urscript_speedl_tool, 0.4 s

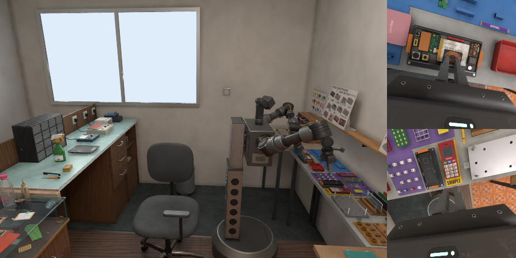R 899 740 1520, 25 97 -1, -7 1 -100, 13. L 962 863 2053, 50 87 -4, -8 0 -100, 13. Base. Camera 1754, 0 29 96, 100 0 0

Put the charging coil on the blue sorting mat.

speedl(in_tool([0.000, 0.000, 0.000, 0.00, 0.00, 0.00]), a=5) # right
rq_move(225) # right
speedl(in_tool([0.002, 0.001, -0.002, 0.00, 0.01, 0.00]), a=5) # left
rq_move(241) # left
set_base([0.000, 0.000, 0.000])
